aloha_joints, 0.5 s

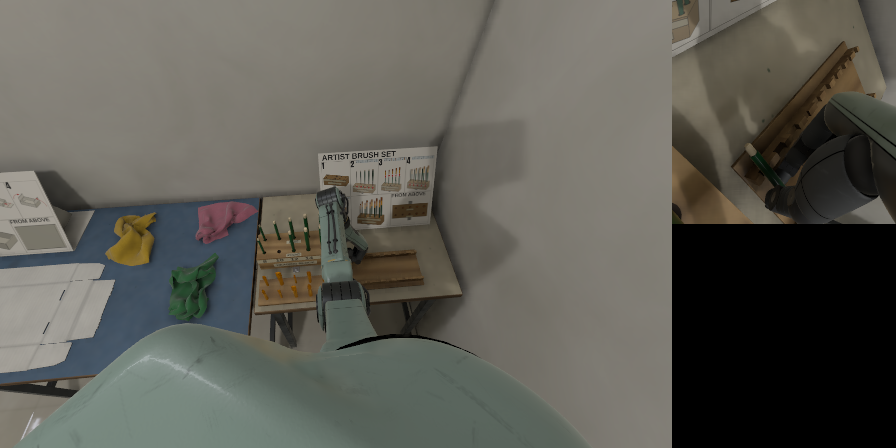R joints -45 31 57 -19 -107 75, 466 322 791, -51 -7 -85, 66 -67 -34, 0, tips 19 43 149, 22 67 150, 8 52 83, -13 49 74. Torso joints 707. Base. Head 40 54. Camera 86 47 1677, 45 37 -81, 64 -77 0
[-0.778, 0.534, 0.987, -0.339, -1.859, 1.315, 0.00, 0.019, 0.043, 0.149, 0.022, 0.067, 0.150, 0.008, 0.052, 0.083, -0.013, 0.049, 0.074, 0.707, 0.000, 0.000, 0.000, 0.692, 0.951]

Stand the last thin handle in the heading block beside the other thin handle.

[-0.791, 0.408, 1.317, -0.359, -1.919, 1.330, 0.00, 0.020, 0.049, 0.148, 0.022, 0.062, 0.149, 0.008, 0.053, 0.082, -0.013, 0.050, 0.072, 0.707, 0.000, 0.000, -0.001, 0.690, 0.951]
